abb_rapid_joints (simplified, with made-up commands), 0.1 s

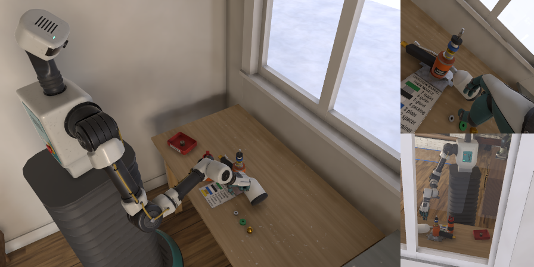R joints -3 23 98 12 -59 19, 436 -376 132, 0 1 -100, 97 -23 -1, 38, tips 15 21 124, 23 73 125, 6 73 125, -10 40 66, -21 39 60. Torso joints 454. Base. Camera -222 -911 1213, 49 56 -66, 72 -69 -5
MoveAbsJ [-2.9,23.0,98.1,12.2,-59.3,19.0], v10, fine, tool0;
g_MoveTo 37.5;
Set_thumb [15.4,20.7,123.9];
Set_index [23.4,73.0,125.4];
Set_middle [6.4,73.4,125.0];
Set_ring [-9.7,40.3,66.0];
Set_little [-21.4,38.9,59.6];
Set_torso [454.2];
Set_base [0.0,0.0,0.0];

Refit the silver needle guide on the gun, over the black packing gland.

MoveAbsJ [-5.6,22.7,90.4,11.8,-49.1,18.1], v400, fine, tool0;
g_MoveTo 38.2;
Set_thumb [15.4,21.3,123.9];
Set_index [23.4,72.9,125.4];
Set_middle [6.5,73.3,125.0];
Set_ring [-9.8,40.3,66.2];
Set_little [-21.2,38.9,59.7];
Set_base [0.0,0.1,0.0];
